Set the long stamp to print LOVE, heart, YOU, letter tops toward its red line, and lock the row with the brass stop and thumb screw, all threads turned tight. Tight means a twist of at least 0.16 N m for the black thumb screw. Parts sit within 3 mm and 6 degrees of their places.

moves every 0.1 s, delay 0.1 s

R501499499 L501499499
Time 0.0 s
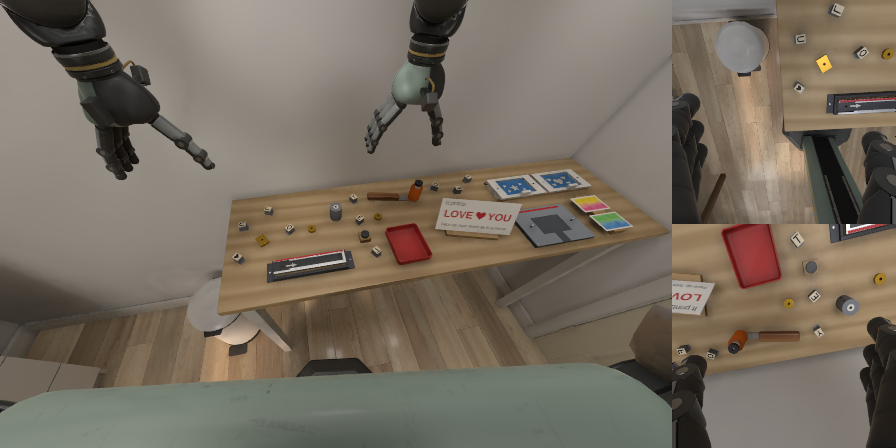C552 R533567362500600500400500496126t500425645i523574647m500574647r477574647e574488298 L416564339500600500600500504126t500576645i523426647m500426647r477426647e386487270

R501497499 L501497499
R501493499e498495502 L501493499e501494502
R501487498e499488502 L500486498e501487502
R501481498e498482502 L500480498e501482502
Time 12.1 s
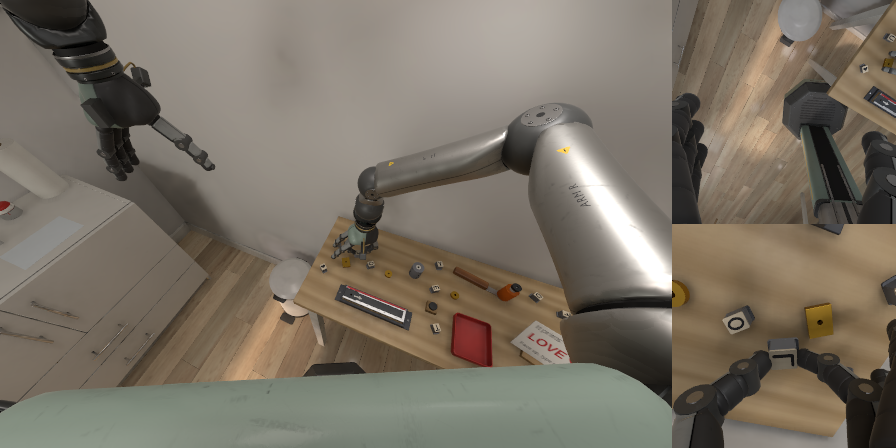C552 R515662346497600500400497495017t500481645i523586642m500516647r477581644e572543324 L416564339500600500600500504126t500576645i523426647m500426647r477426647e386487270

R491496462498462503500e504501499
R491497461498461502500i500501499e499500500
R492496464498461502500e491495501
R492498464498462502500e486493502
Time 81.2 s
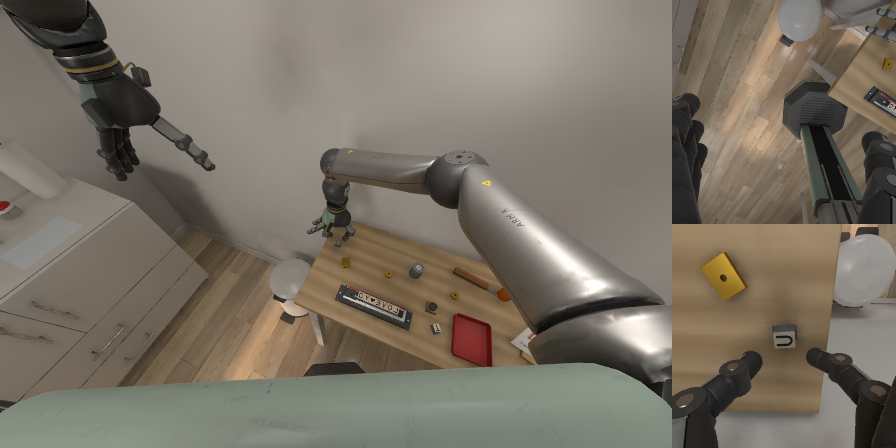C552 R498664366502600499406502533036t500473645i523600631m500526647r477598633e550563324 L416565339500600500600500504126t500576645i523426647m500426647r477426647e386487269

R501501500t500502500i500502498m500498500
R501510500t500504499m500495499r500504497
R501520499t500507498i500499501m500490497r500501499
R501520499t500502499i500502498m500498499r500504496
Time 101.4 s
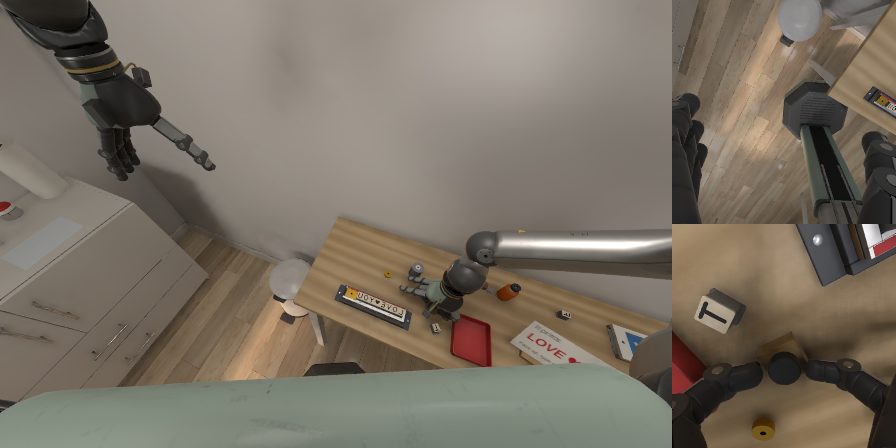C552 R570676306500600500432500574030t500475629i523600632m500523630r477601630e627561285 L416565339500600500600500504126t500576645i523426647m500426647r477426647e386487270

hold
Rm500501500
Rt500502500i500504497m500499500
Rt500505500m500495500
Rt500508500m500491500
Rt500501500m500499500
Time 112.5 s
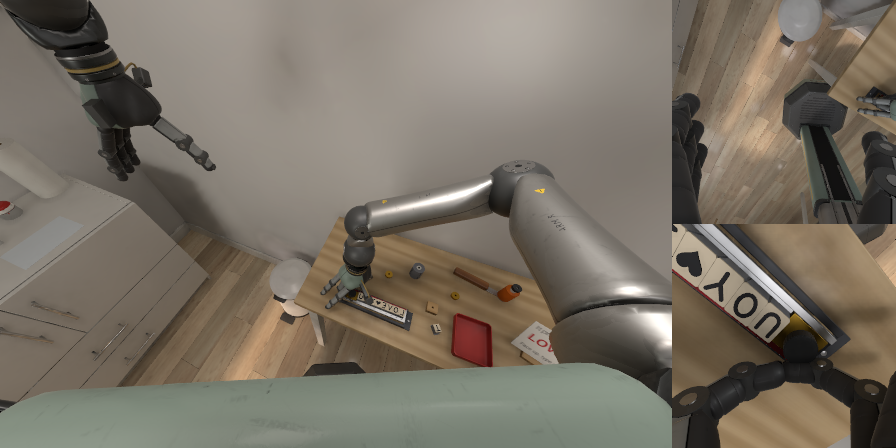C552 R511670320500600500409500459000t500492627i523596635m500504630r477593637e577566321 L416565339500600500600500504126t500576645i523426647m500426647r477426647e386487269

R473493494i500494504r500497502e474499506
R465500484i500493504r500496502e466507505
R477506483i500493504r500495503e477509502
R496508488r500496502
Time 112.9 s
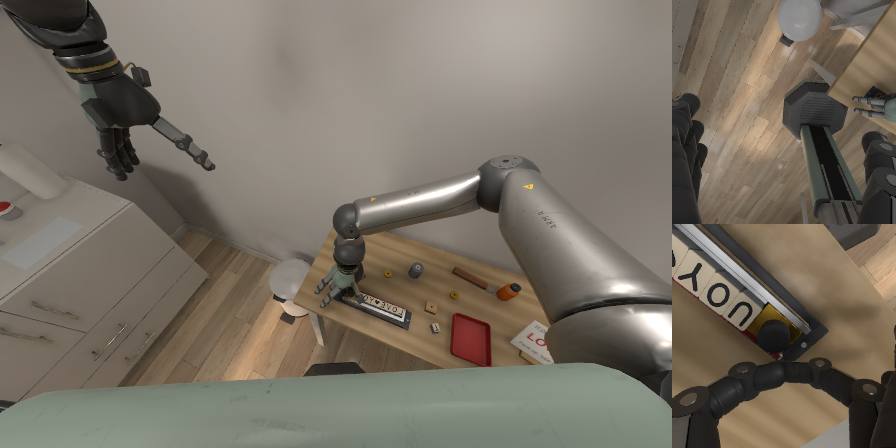C552 R502668319500600500409500459000t500492628i523589640m500504630r477588640e568565323 L416565339500600500600500504126t500576645i523426647m500426647r477426647e386487270

R515505498t500508494i500493504m500484488r500494503
R527501506t500504497i500493504m500490493r500493504
R534503509t500500499i500493503m500496497r500493504
R532503508t500497500i500498501m500499499r500496502
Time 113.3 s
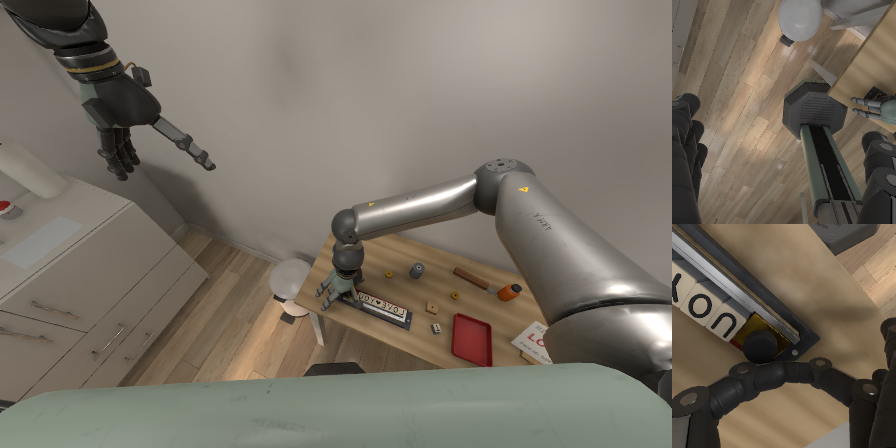C552 R505670318500600501409500459000t500493627i523581644m500504630r477582644e571566323 L416565339500600500600500504126t500576645i523426647m500426647r477426647e387487270

R514495507t500501499i500503498m500496497r500504497
R494489504t500506496i500507496m500488492r500507496
R474493494t500511493i500505497m500482487r500505497
R466500484i500500499r500499500e466506505
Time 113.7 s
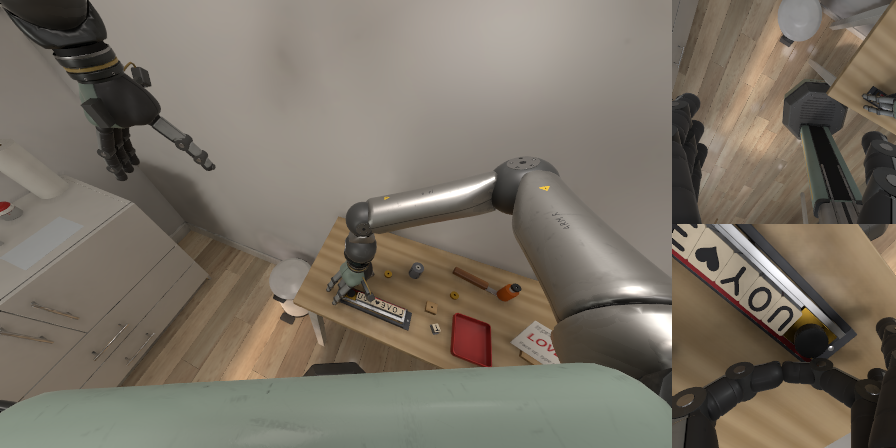C552 R509668322500600500409500459000t500491627i523581644m500504629r477581644e575564322 L416565339500600500600500504126t500576645i523426647m500426647r477426647e385487269

R477506483t500511494i500497501e476505503
R497508489i500496502m500482488r500496502e495505500
R515505499t500509495i500495502m500484490r500494503
R527501506t500505497i500493503m500490494r500493503
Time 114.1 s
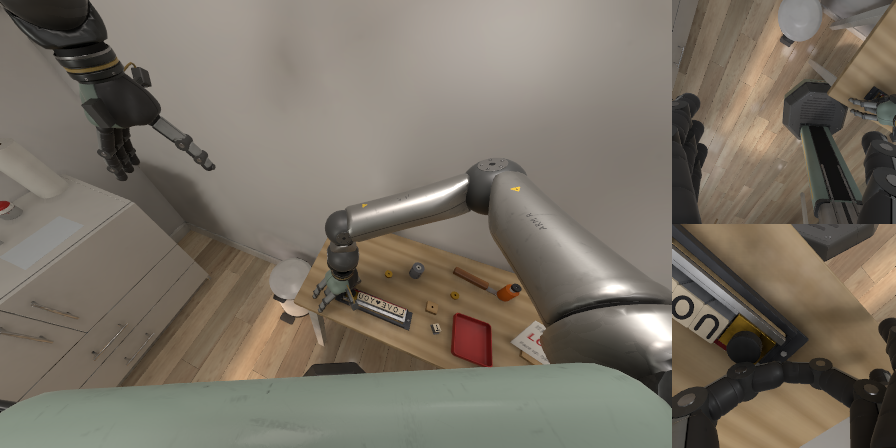C552 R501670316501600500409501459000t500492627i523580644m500504629r477580644e567567323 L416565339501600500600499504126t500576645i523426647m500426647r477426647e387487270

R534502509t500499500i500493503m500496498r500493503
R532503508t500497501i500498501m500499500r500498501
R514496507t500501499i500508497m500495497r500508496
R493490503t500506496i500511495m500488492r500511495
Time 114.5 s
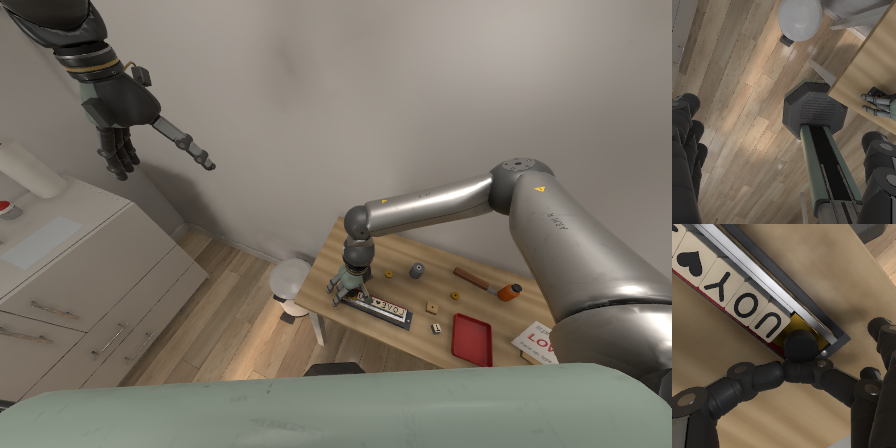C552 R511670321500600500409500459000t500491628i523574646m500505630r477574647e576565321 L416565339500600500600500504126t500576645i523426647m500426647r477426647e386487269

R474493494t500511493i500508497m500482487r500508496
R466500484i500501500r500501499
R478506483t500511494i500497501m500483488r500497501
R497508489r500496502
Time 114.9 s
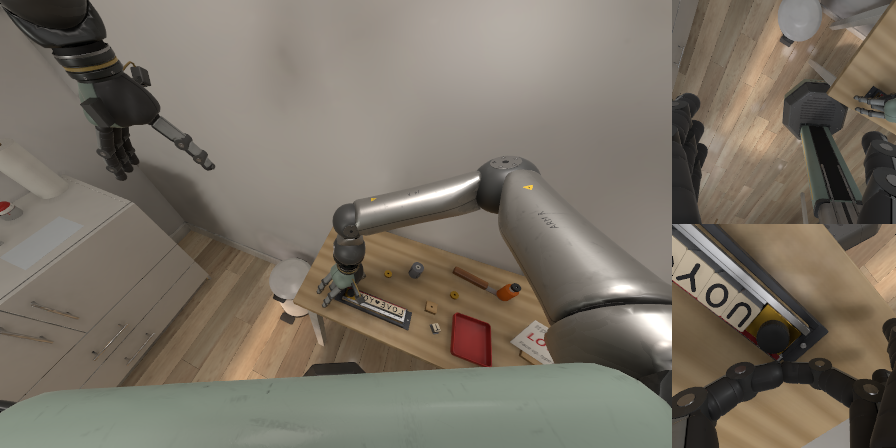C552 R502668318500600500409500459000t500491627i523583643m500504629r477582643e568566323 L416565339500600500600500504126t500576645i523426647m500426647r477426647e386487270

R515505498t500509494i500495502m500485489r500495503e512500498
R526501505t500504497i500493503m500491494r500493503e523495497
R534503509t500499500i500493503m500497498r500493503e528494496
R532504508t500499500i500498501r500499500
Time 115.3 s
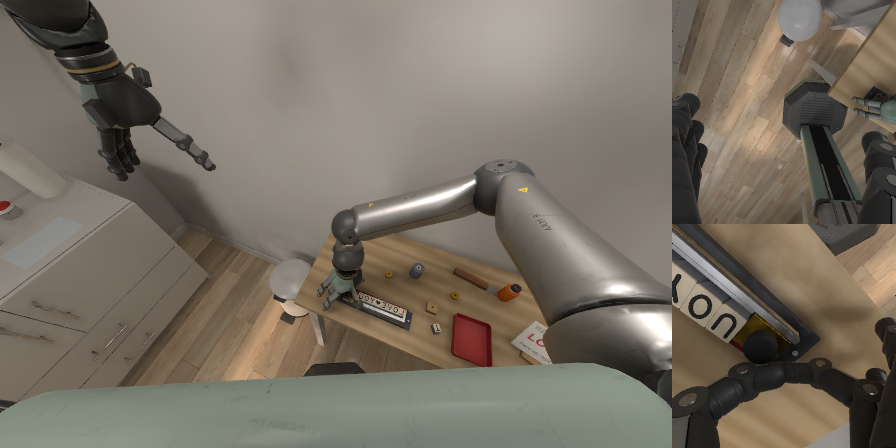C552 R505670318500600501409500459000t500493627i523577645m500504629r477577646e571566323 L416565339500600500600500504126t500576645i523426647m500426647r477426647e387487270

R514496507t500501500i500505498m500495498r500505498
R495490504t500506497i500509496m500488493r500509496
R474492494t500511494i500506497m500482488r500507497
R465500484i500502499r500502499
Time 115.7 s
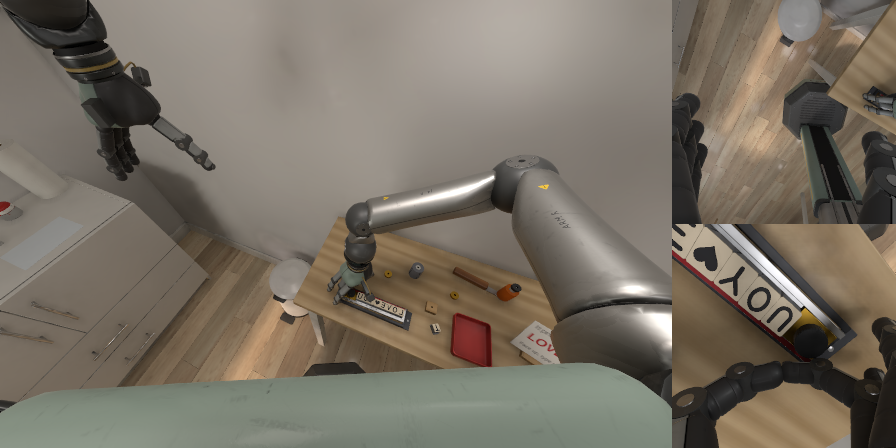C552 R509669322500600500409500459000t500491627i523578645m500504629r477578645e574564322 L416565339500600500600500504126t500576645i523426647m500426647r477426647e386487269

R477506483i500498501r500498501
R497508488
R515505499t500508495i500495502m500485490r500494502
R527501506t500504497i500493503m500491494r500493503
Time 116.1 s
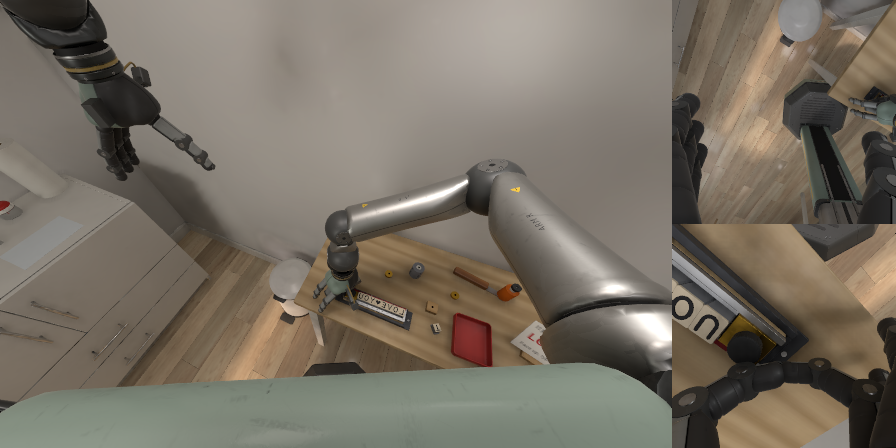C552 R501670316501600500409501459000t500492627i523579644m500504629r477580644e567567323 L416565339501600500600499504126t500576645i523426647m500426647r477426647e387487270

R534503509t500499500i500493503m500497498r500493503
R532503508t500497501i500498501m500500499r500499501
R514496507t500501500i500508497m500496498r500508496
R494489504t500506496i500511495m500488492r500512495e494492503
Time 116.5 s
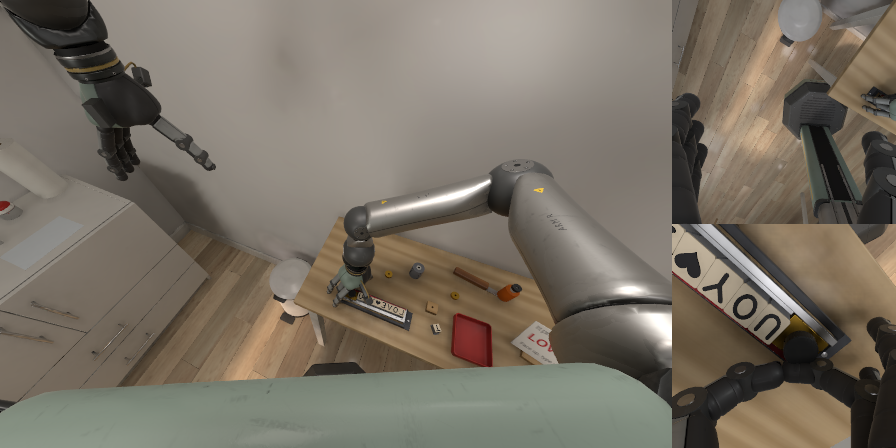C552 R511671320500600500409500459000t500491627i523573647m500505630r477573647e576566321 L416565339500600500600500504126t500576645i523426647m500426647r477426647e386487269

R473492495t500511493i500508496m500482487r500508496e476497506
R464498486i500501499r500501499e465503506
R476501487t500511494i500497501m500483488r500497501
R492500495r500496502
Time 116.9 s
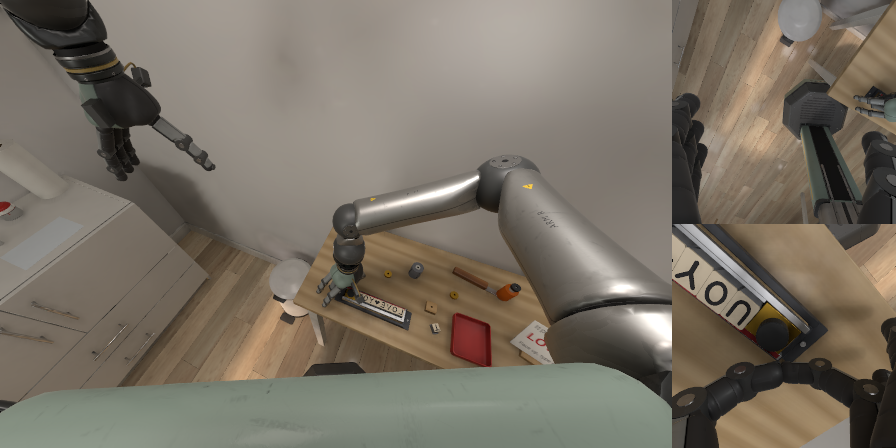C552 R502668319500600500409500459000t500491627i523582643m500504629r477582643e567565324 L416565339500600500600500504126t500576645i523426647m500426647r477426647e386487270

R501499499t500509495i500494503m500485490r500495503
Rt500505497i500493503m500490494r500493503
Rt500501499i500493503m500496498r500493503
Rt500499500i500498501m500499499r500498501
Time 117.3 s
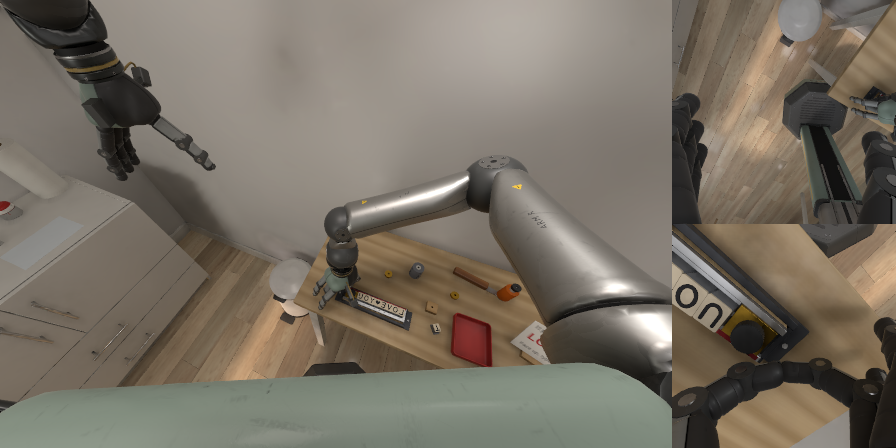C552 R500668318500600500409500459000t500491628i523577645m500504630r477577646e565565324 L416565339500600500600500504126t500576645i523426647m500426647r477426647e386487270

Rt500499500i500507497m500500499r500507497
Ri500512495r500512495
R500500499i500512494m500499499r500512494
Ri500509495r500509495
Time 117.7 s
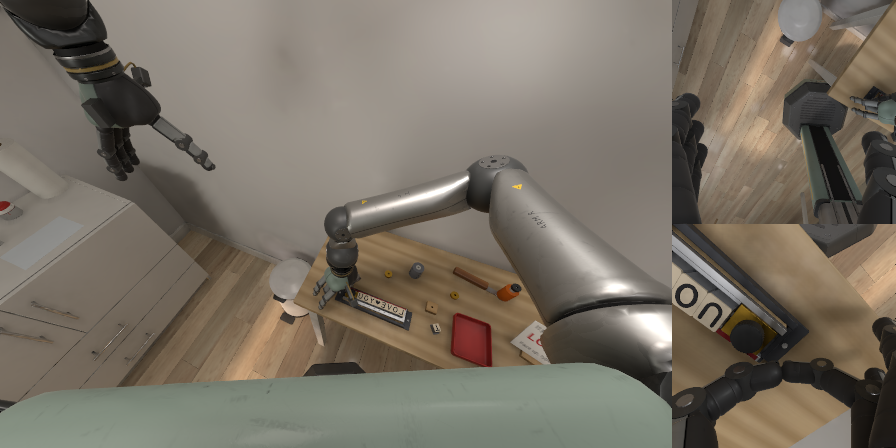C552 R500668318500600500409500459000t500490628i523579644m500505630r477580645e566565324 L416565339500600500600500504126t500576645i523426647m500426647r477426647e386487270

R501499499i500506496r500506496
Ri500504497
R501502496i500503498m500498499r500503498
R503508491500499500500
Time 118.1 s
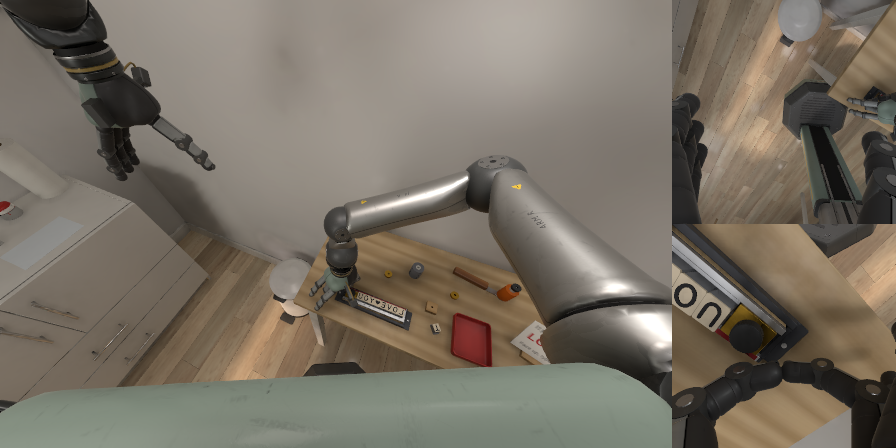C552 R499668318500600500409500459000t500490628i523589639m500505630r477589639e565565324 L416565339500600500600500504126t500576645i523426647m500426647r477426647e386487270

R510508493t500501500
R520502502
R530502507t500504498i500501500m500491495r500501499
R535503509t500507496i500498501m500485490r500498501
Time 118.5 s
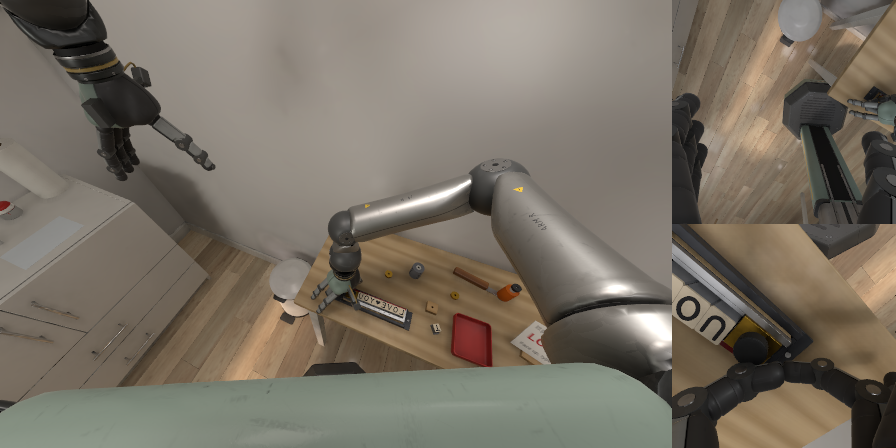C552 R503670317500600501409500458000t500492626i523590638m500506630r477590638e569566323 L416565339500600500600500504126t500576645i523426647m500426647r477426647e387487270

R525501508t500508495i500494504m500482487r500494504
R505492507i500493504
R484490498t500509495i500493504r500493504
R466496487i500493503m500483489r500494503
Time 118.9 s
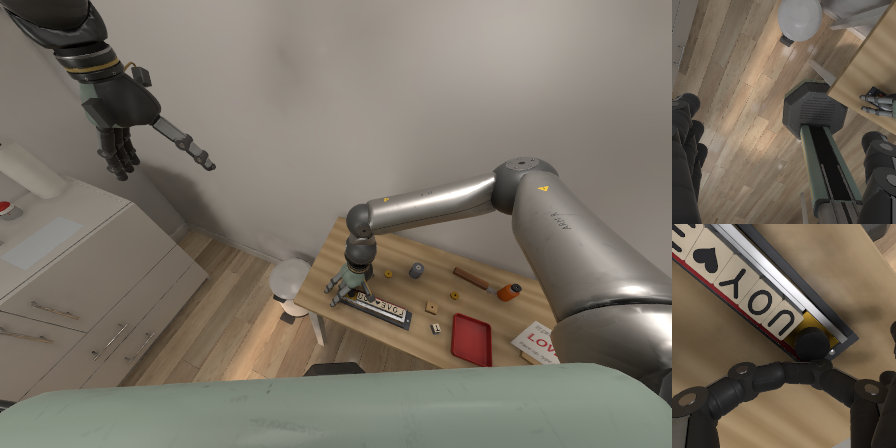C552 R510669321500600500409500458000t500492626i523586641m500504629r477586641e575564322 L416565339500600500600500504126t500576645i523426647m500426647r477426647e386487269

R469504482i500494503r500495502e469506504
R486508485m500482488r500495502
R507507494t500510494i500497502
R522502503t500506496i500493503m500487492r500493503
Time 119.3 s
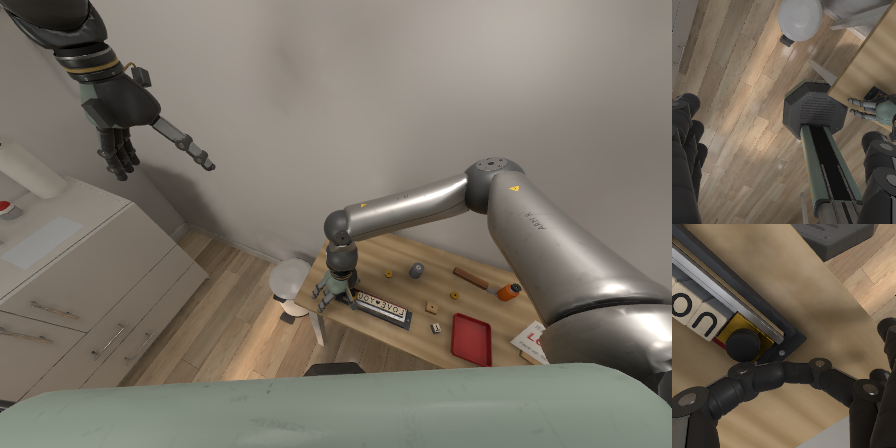C552 R500670316501600500409501458000t500492627i523580644m500504629r477580644e566567324 L416565339500600500600500504126t500576645i523426647m500426647r477426647e387487270

R532502508t500502499i500493503m500493496r500493503
R535504510t500498501i500494502m500499500r500493503
R524501508t500499500i500505498m500497498r500504498
R504492506t500505497i500510496m500489493r500510496
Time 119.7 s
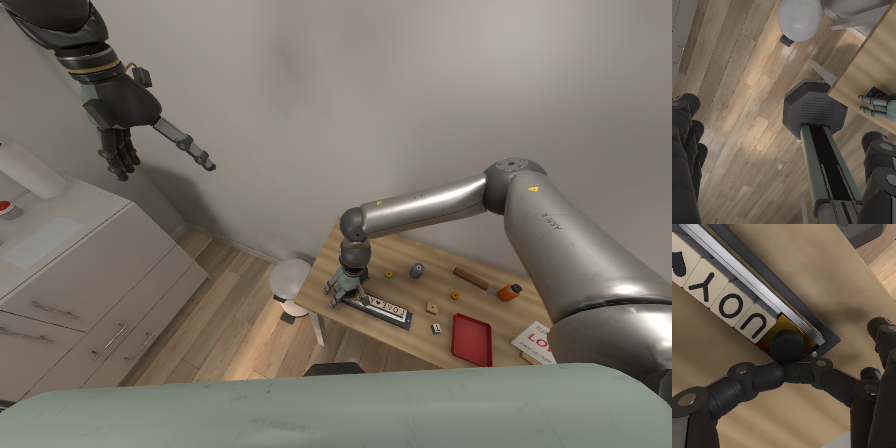C552 R509671320500600500409500458000t500492627i523573647m500505630r477573647e575565322 L416565339500600500600500504126t500576645i523426647m500426647r477426647e387487270

R484491498t500510493i500509496m500482486r500509496
R467496488i500503499m500483488r500503499
R470504482t500510494i500498500m500483488r500499501
R487508485i500497501r500497501e486506501
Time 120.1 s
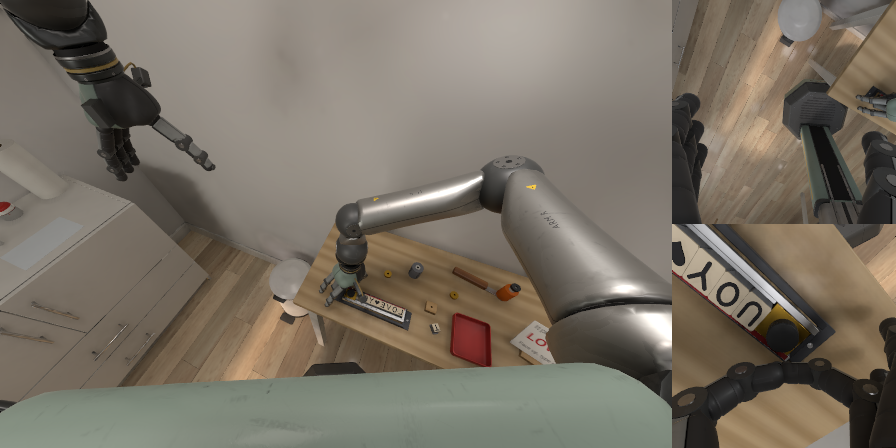C552 R503669319500600500409500458000t500492627i523581644m500503629r477581644e568565323 L416565339500600500600500504126t500576645i523426647m500426647r477426647e386487270

R507507494
R522502503t500507496i500493503m500488492r500494502
R532502508t500502499i500493503m500494496r500493503
R535504509t500501499i500493503m500495497
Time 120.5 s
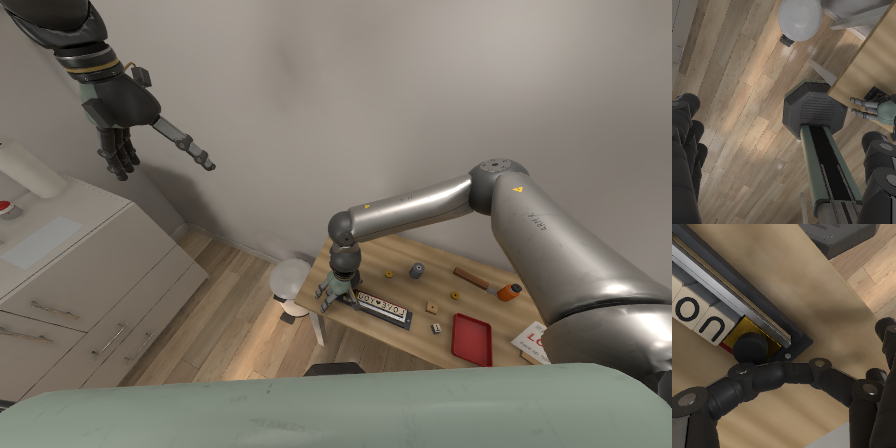C552 R503670317500600501409501458000t500492627i523578645m500504629r477577645e569566323 L416565339500600500600500504126t500576645i523426647m500426647r477426647e387487270

R524501507t500505496i500503499m500489492r500502499
R505492506t500509494m500483488r500505498
R484491499
R467496488t500509495m500483489
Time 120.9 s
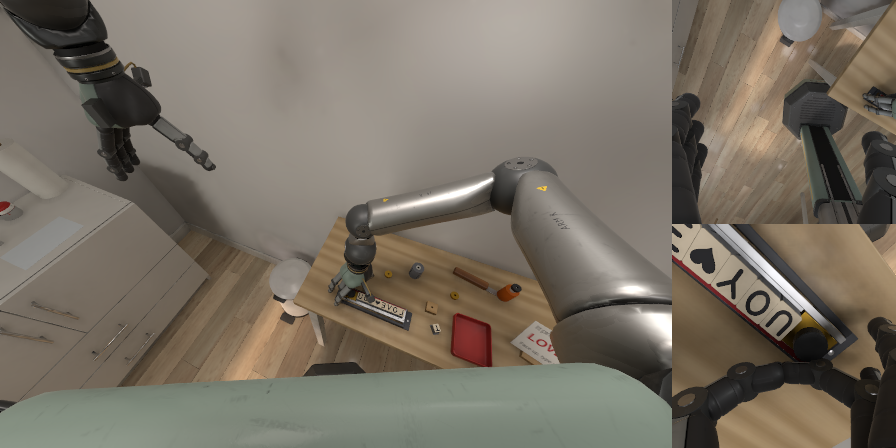C552 R510670321500600500409500458000t500492626i523575646m500504629r477575646e575564322 L416565339500600500600500504126t500576645i523426647m500426647r477426647e386487269

R470503481r500501500e470506504
R486508484t500510495
R506507494m500483488
R522502504t500507496i500495502m500488492r500495502
